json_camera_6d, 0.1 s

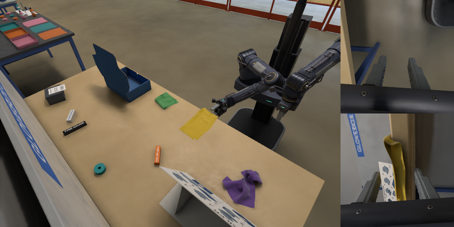R 267 -2 1239, -72 39 -58, -6 79 61, 55. L 587 16 1020, 6 71 70, 72 -52 46, 36. Base. Camera 1675, -6 -71 -70
{"right": {"position": [0.267, -0.002, 1.239], "rotation": [-0.693, -0.475, 0.542, -0.063, 0.789, 0.612], "gripper": 0.055}, "left": {"position": [0.587, 0.016, 1.020], "rotation": [-0.689, -0.477, 0.545, 0.722, -0.517, 0.460], "gripper": 0.036}, "base": [0.000, 0.000, 0.000]}

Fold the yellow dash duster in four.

{"right": {"position": [0.267, -0.003, 1.236], "rotation": [-0.693, -0.470, 0.547, -0.054, 0.790, 0.611], "gripper": 0.044}, "left": {"position": [0.587, 0.016, 1.020], "rotation": [-0.689, -0.478, 0.544, 0.722, -0.516, 0.461], "gripper": 0.036}, "base": [0.000, 0.000, 0.000]}
